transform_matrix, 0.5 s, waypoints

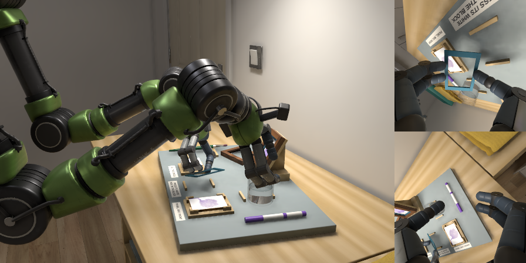R 642 -190 1021, 50 3 -87, -42 -86 -27, 54, tips 0 -36 133, 12 35 135, -12 35 135. L 548 33 926, 4 -55 -83, 62 67 -42, 45, tips 0 30 129, 12 -32 131, -12 -32 131. Base. Camera 384 -812 1310, 17 94 -30, 98 -18 -2
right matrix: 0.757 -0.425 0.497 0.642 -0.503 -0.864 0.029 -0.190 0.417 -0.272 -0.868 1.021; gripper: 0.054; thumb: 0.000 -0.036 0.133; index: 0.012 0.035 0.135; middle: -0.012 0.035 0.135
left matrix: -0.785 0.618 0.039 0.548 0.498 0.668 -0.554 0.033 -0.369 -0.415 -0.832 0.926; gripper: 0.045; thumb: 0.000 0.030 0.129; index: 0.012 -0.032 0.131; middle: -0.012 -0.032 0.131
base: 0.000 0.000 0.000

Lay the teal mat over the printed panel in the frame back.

right matrix: 0.757 -0.425 0.497 0.642 -0.504 -0.863 0.029 -0.190 0.416 -0.272 -0.867 1.021; index: 0.012 0.035 0.134; middle: -0.012 0.036 0.135
left matrix: -0.925 0.184 0.333 0.569 -0.122 0.686 -0.717 0.000 -0.361 -0.704 -0.612 0.943; gripper: 0.030; thumb: 0.000 0.022 0.126; index: 0.012 -0.025 0.129; middle: -0.012 -0.024 0.128
